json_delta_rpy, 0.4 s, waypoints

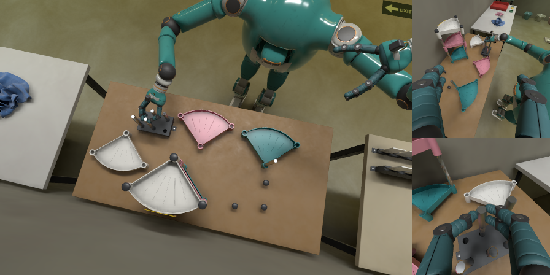R 645 -400 183, 84 -12 -54, -13 -99 2, 11, tips 0 -14 146, 12 14 147, -12 14 147. L 347 206 578, 41 -70 -58, -86 -51 0, 126, tips 0 75 145, 12 -74 147, -12 -74 147. Base. Camera 817 -18 1208, -19 -10 -98, -41 91 -1

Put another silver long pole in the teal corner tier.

{"right": {"position": {"x": 1.3, "y": -0.7, "z": 30.4}, "grip": 0.00, "thumb": {"thumb_x": 0.0, "thumb_y": 18.0, "thumb_z": -8.7}, "index": {"index_x": 0.0, "index_y": -15.0, "index_z": -6.0}, "middle": {"middle_x": 0.0, "middle_y": -12.0, "middle_z": -4.6}}, "left": {"position": {"x": 0.0, "y": 0.0, "z": 0.1}}}
